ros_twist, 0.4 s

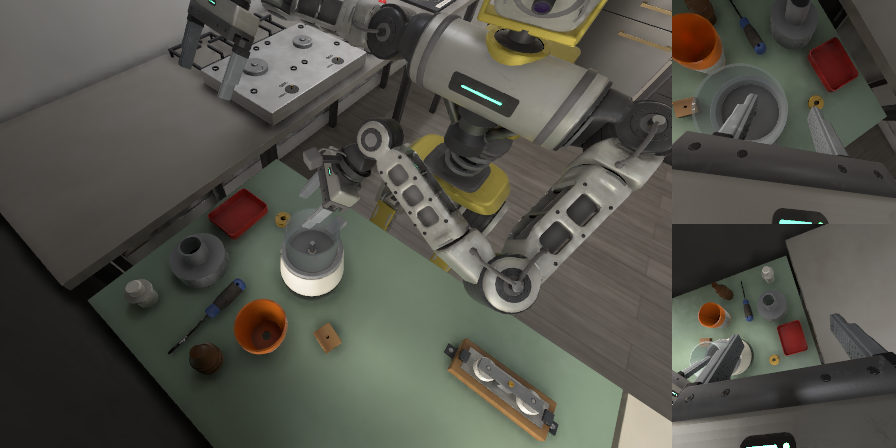R 391 -381 388, 60 -4 -80, -6 -100 0, 110. L 377 -156 202, 43 -38 -82, -65 -76 0, 65. Base. Camera 635 101 696, -45 -32 -83, -65 76 6

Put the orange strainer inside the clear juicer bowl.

right_twist: {linear: {x: 0.000, y: 0.000, z: 0.000}, angular: {x: 0.00, y: 0.00, z: 0.00}}
right_gripper: {position: 0.110}
left_twist: {linear: {x: 0.151, y: 0.071, z: 0.095}, angular: {x: -0.06, y: -0.07, z: -0.25}}
left_gripper: {position: 0.110}
cmd_vel: {linear: {x: 0.000, y: 0.000}, angular: {z: 0.000}}
